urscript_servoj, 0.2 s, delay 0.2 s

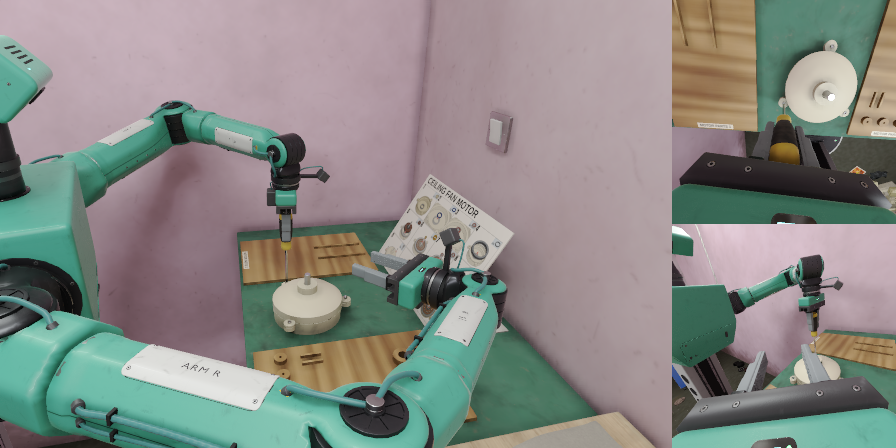R joints 89 48 -97 80 0 82 -97, 590 -162 262, -42 91 -3, 91 42 0, 50. L joints 107 40 -101 105 -77 88 -137, 561 169 189, -1 1 -100, -36 -93 0, 29. Torso joints 624. Base. Camera 207 -744 651, 43 80 -41, 88 -47 2
servoj([1.5598, 0.8301, -1.6895, 1.4014, -0.0039, 1.4334, -1.7016]) # right
rq_move(138) # right
servoj([1.8676, 0.6926, -1.7573, 1.8305, -1.3441, 1.5310, -2.3940]) # left
rq_move(188) # left
set_torso([0.624])
set_base([0.000, 0.000, 0.0000])

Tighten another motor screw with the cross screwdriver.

servoj([1.5618, 0.8316, -1.6890, 1.4040, -0.0036, 1.4323, -1.6999]) # right
servoj([1.9018, 0.6902, -1.7891, 1.8310, -1.3209, 1.5079, -1.9592]) # left
rq_move(211) # left
set_torso([0.623])
set_base([0.000, 0.000, -0.0002])
